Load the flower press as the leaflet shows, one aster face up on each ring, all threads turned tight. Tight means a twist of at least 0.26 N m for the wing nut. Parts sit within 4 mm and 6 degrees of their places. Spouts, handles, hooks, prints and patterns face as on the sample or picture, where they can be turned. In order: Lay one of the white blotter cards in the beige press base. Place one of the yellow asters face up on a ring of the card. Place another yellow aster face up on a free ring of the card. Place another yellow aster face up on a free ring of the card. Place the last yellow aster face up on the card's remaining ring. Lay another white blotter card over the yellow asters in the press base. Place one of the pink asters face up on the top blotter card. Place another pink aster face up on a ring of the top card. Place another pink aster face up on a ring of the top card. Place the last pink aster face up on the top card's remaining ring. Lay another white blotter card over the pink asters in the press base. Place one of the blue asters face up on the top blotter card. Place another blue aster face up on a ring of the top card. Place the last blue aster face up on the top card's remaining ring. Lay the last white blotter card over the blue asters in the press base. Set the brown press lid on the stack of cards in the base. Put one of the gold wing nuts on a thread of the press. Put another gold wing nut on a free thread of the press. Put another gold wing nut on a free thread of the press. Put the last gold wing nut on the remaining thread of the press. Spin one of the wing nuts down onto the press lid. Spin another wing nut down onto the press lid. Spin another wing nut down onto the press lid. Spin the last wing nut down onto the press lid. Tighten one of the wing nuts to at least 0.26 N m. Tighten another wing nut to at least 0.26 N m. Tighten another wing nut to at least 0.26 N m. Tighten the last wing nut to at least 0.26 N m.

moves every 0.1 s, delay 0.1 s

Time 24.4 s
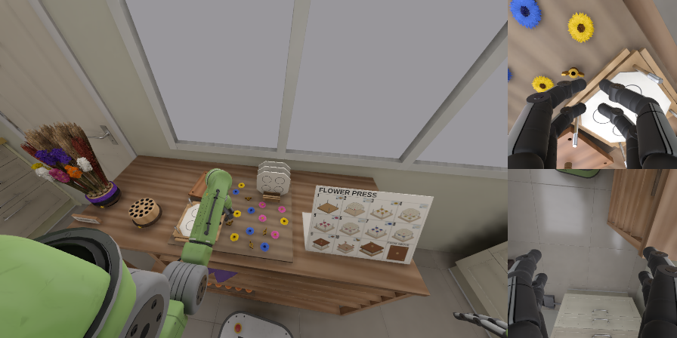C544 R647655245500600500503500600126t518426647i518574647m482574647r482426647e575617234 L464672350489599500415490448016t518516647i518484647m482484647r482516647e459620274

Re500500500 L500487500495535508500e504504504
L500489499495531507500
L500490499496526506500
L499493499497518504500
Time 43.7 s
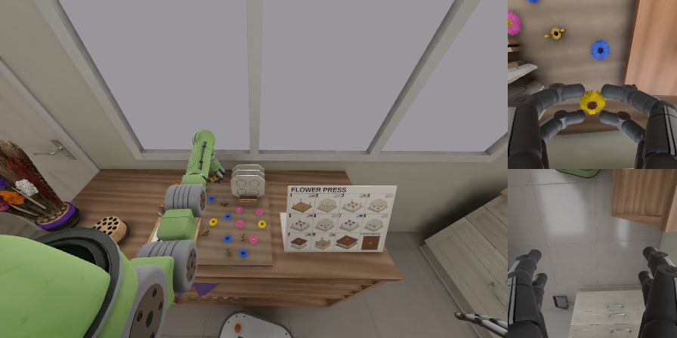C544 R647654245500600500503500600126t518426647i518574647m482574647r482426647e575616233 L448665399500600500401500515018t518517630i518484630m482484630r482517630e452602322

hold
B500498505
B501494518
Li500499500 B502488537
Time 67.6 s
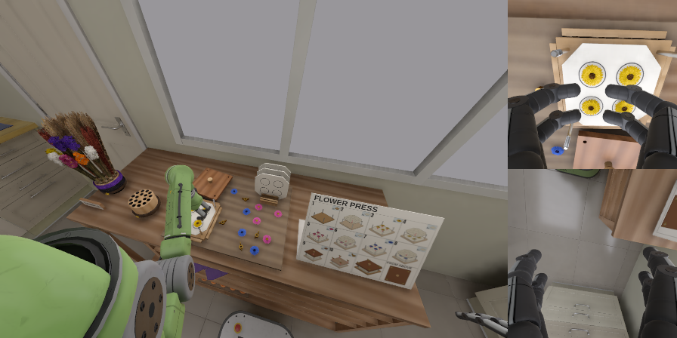C544 R647653245500600500503500600126t518426647i518574647m482574647r482426647e575615234 L436669352500600500403500525027t518522630i518479631m482478631r482522631e451617277

L500491503e499499506
Le500499503
hold
hold
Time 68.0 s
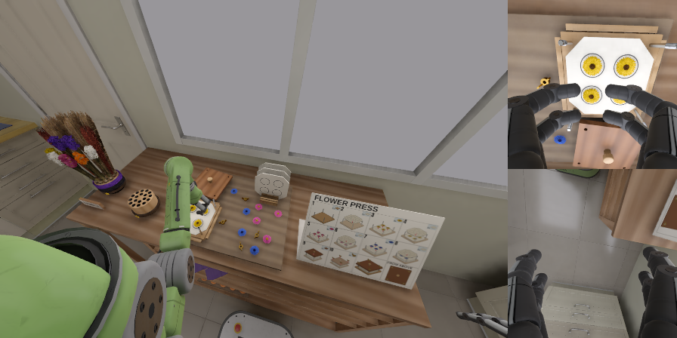C544 R647652245500600500503500600126t518426647i518574647m482574647r482426647e575614233 L437662354500600500403500525027t518522630i518479631m482478631r482522631e451615280

Lt500502502i500498502m500498502r500502502
Lt500513511i500487511m500487511r500513511
Lt500529517i500468517m500468517r500532517
Lt500541514i500459514m500460514r500540514
Lt500534506i500465506m500465506r500535506
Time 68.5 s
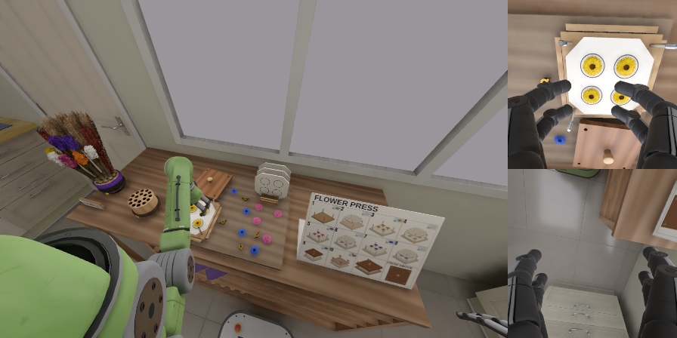C544 R647652245500600500503500600126t518426647i518574647m482574647r482426647e575614233 L437662354500600500403500525068t518542645i518458645m482458645r482542645e451615280

Lt500525499i500476499m500475499r500525499
Lt500512498m500487498
Li500494499r500506499
hold
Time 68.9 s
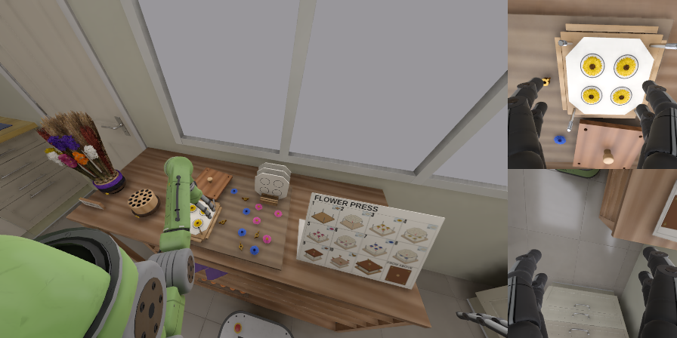C544 R647652245500600500503500600126t518426647i518574647m482574647r482426647e575614233 L437662354500600500403500525126t518573647i518428647m482427647r482573647e451615280

hold
L504496501500498500500
L510491503500495500500t500496500i500503500m500503500r500497500
L519483507500489500500t500490500i500508500m500509500r500492500e504492508
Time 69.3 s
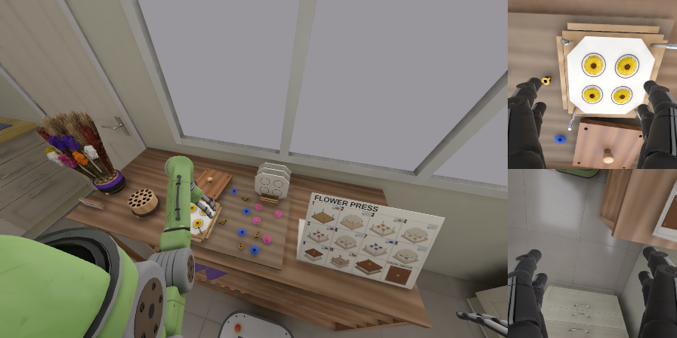C544 R647652245500600500503500600126t518426647i518574647m482574647r482426647e575614233 L438661354500600500403500524126t518574646i518426647m482426646r482574647e451614280

L526478509499484500500t500487500i500512500m500512500r500488500e506491513
L534471513499480500500t500489500i500511500m500511500r500489500e508488517
L539467515499477500500t500493500i500511500m500511500r500489500e511484521
L542465516500475500500t500495500i500511500m500511500r500489500
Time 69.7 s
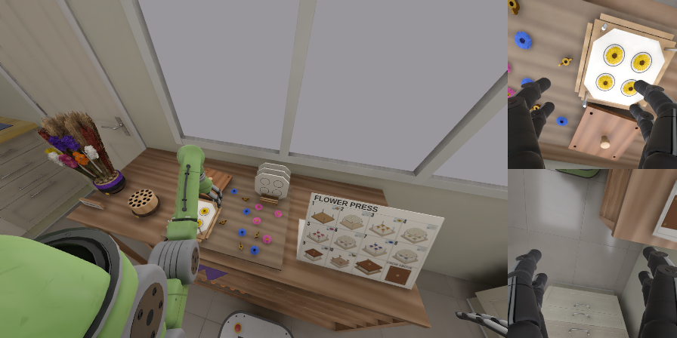C544 R647653245500600500503500600126t518426647i518574647m482574647r482426647e575615234 L450652359500600499400500500105t518560647i518439647m482439647r482561647e454611285

Re500501500 L542466516500475500500t500496500i500511500m500511500r500489500e514473520
L544471516500475500500t500495500i500511500m500511500r500489500
L545477517499475500500t500493500i500511500m500512500r500489500
L546485518499476500500t500492500i500511500m500512500r500489500
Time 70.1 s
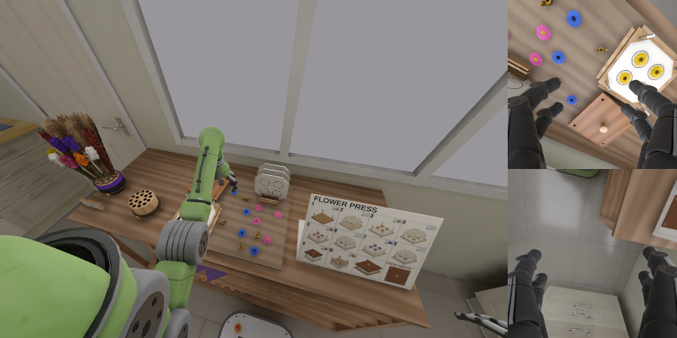C544 R647654245500600500503500600126t518426647i518574647m482574647r482426647e575616233 L468640366499600498406499465086t518554647i518452647m482453647r482548647e459602293

L547491519500476500500t500491500i500511500m500512500r500489500
L550497519501476500500t500491500i500512500m500512500r500488500
L552499520501476500500t500491500i500512500m500512500r500488500e525492525
L552499520500476500500t500491500i500512500m500512500r500488500e528494528
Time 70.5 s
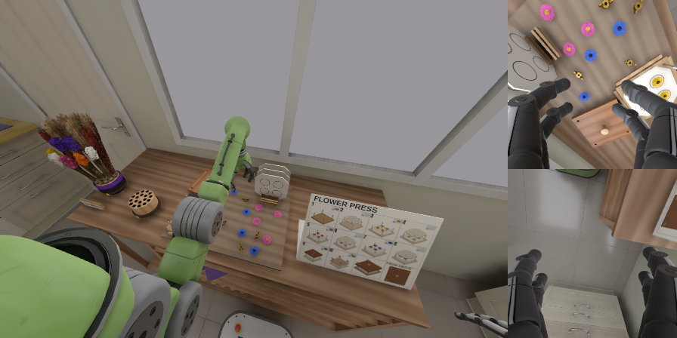C544 R647654245500600500503500600126t518426647i518574647m482574647r482426647e575616233 L486637373499600497421497439065t518544647i518464647m482465647r482537647e468592302

Re501500500 L552500520500475500500t500489500i500513500m500512500r500487500e529495529
L552500520501475500500t500488500i500513500m500512500r500487500
L550501520501476500500t500488500i500506500m500506500r500494500
L545502518501478500500t500488500i500506500m500505500r500494500
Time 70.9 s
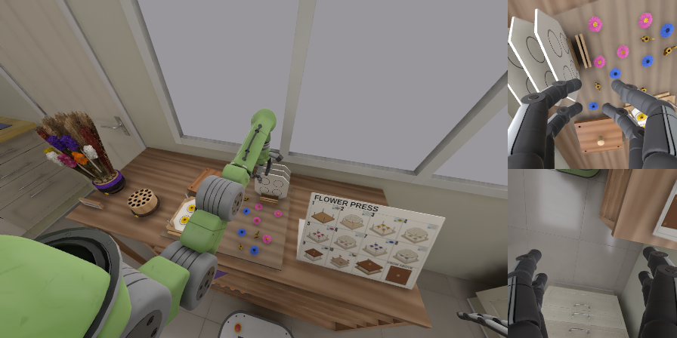C544 R647652245500600500503500600126t518426647i518574647m482574647r482426647e575614233 L511635382499600495450495413034t518530647i518480647m482480647r482520647e480587314

L537503514501482500500t500491500i500502499m500502499r500498499
L526503510502487500500t500492498i500516495m500515495r500484495
L515502507502492500500t500498500i500501500m500501500r500498500
L506502503501496499500t500497499i500504499m500503499r500496499
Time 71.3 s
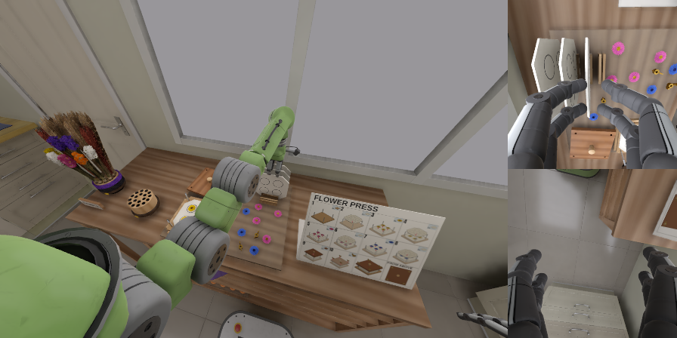C544 R647652245500600500503500600126t518426647i518574647m482574647r482426647e574614233 L525637388498600495472495404013t518518646i518489645m482489645r482511645e490578321

Lt500486495i500514493m500514493r500486493
Lt500498500i500496501m500496501r500504501
hold
Lt500506503
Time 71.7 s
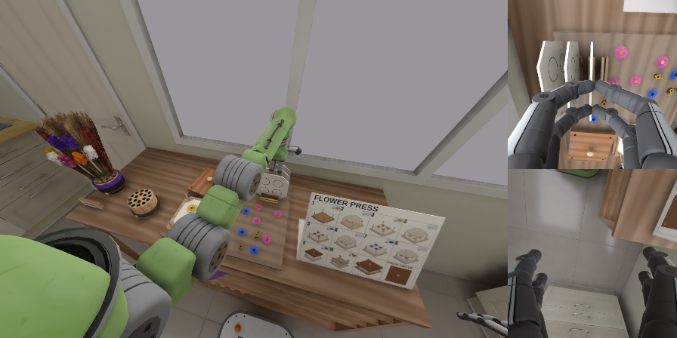C544 R647652245500600500503500600126t518426647i518574647m482574647r482426647e575614233 L526637389499600496474496404000t518510644i518495642m482493643r482506643e491578323

hold
hold
L498499499
L497499499
hold
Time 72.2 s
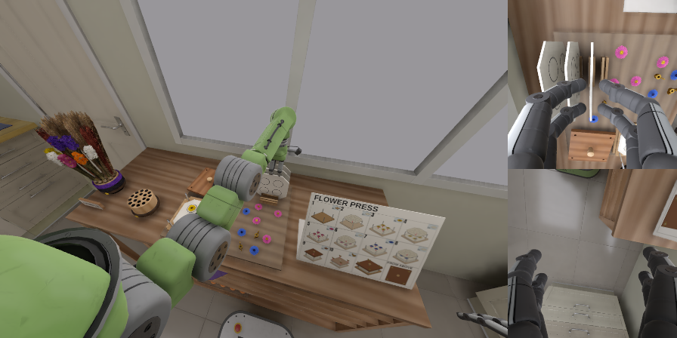C544 R647652245500600500503500600126t518426647i518574647m482574647r482426647e575614233 L526637389499600496474496404016t518516646i518484647m482484646r482515647e491578322

L497499499
hold
hold
L499499498
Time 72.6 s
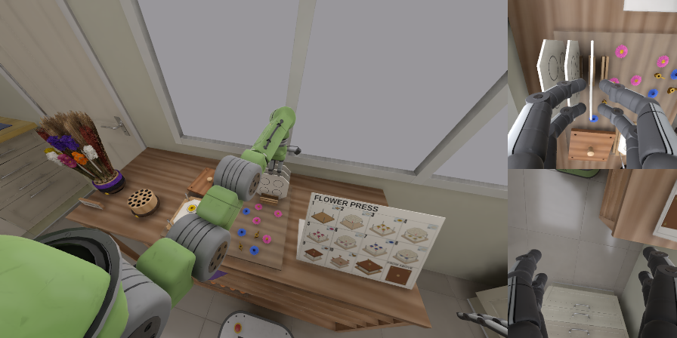C544 R647652245500600500503500600126t518426647i518574647m482574647r482426647e575614233 L526637389499600496474496404016t518516646i518484647m482484646r482516647e491578323

L498500498
L496502499
Re501499500 L493506501e498511502
Re500498500 L492511501e498518502
L492515501500499500500
